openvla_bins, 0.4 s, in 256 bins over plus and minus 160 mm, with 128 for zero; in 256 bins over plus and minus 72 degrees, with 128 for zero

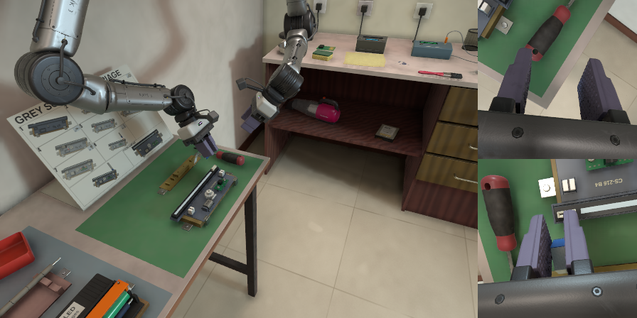R -89 -26 930, 49 81 32, -44 55 -72, 15. L 28 -113 956, -61 63 49, 3 -60 80, 46. Base. Camera 621, -4 -80 -60

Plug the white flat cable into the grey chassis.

139 144 125 129 127 129 26 128 128 128 128 128 128 125 128 128 128
